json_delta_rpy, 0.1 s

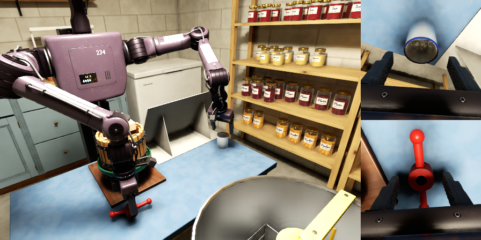R 506 -66 45, 0 0 -100, 98 -20 -1, 64. L 404 470 101, -10 29 -95, -94 -33 0, 81. Base. Camera 1048 -224 584, -75 52 -41, 59 81 -5

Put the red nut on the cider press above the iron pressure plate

{"right": {"position": {"x": 0.4, "y": 0.2, "z": -6.7}, "rotation": {"roll": -0.3, "pitch": -0.6, "yaw": 0.0}}}
